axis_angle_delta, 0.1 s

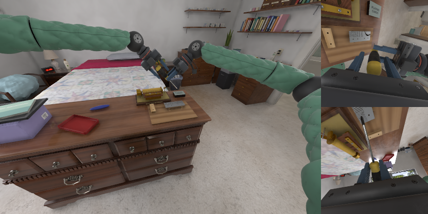R 763 -116 227, 0 70 -71, -100 -1 0, 26. L 763 -83 258, 1 -67 -74, 0 -74 67, 58. Base. Head -6 35. Camera 144 -10 461, 81 -8 -58, -10 -100 0

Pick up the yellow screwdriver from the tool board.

right position: 0.0 0.0 0.0; gripper: 0.0
left position: 0.0 -1.0 -1.1
base: 0.0 0.0 0.0
